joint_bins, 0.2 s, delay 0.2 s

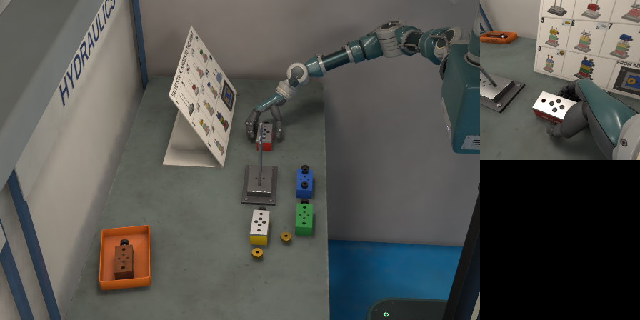R joints 39 62 -60 74 118 -31 -12, 578 -307 28, -1 57 -82, 100 2 0, 66, tips 15 6 125, 21 87 125, 4 87 125, -12 88 121, -28 89 109. Torso joints 795. Base. Camera 525 1408 1334, 6 -77 -64, -100 -7 -1

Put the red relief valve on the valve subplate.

128 128 128 128 128 128 128 144 128 129 128 128 126 128 128 126 128 128 126 128 128 126 128 128 128 128 128
